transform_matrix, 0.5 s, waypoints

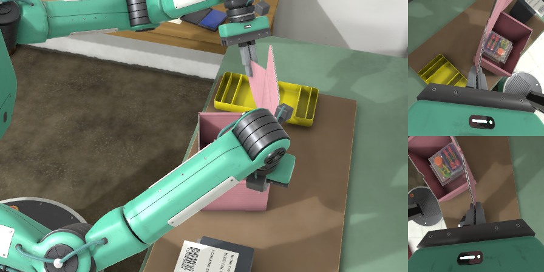R 763 -62 211, 5 30 -95, 99 -15 0, 2. L 701 276 205, 30 -48 -83, -85 -52 0, 2. Base. Camera 765 -696 1022, -12 67 -74, 98 19 1
right matrix: 0.146 0.988 0.052 0.763 0.942 -0.155 0.299 -0.062 0.304 0.005 -0.953 0.211; gripper: 0.002
left matrix: 0.431 -0.852 0.296 0.701 -0.704 -0.523 -0.481 0.276 0.565 -0.001 -0.825 0.205; gripper: 0.002
base: 0.000 0.000 0.000

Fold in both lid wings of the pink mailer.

right matrix: 0.475 0.866 0.153 0.734 0.825 -0.499 0.265 -0.051 0.306 0.000 -0.952 0.210; gripper: 0.000
left matrix: 0.659 -0.611 0.438 0.682 -0.509 -0.791 -0.339 0.257 0.554 0.001 -0.832 0.205; gripper: 0.000
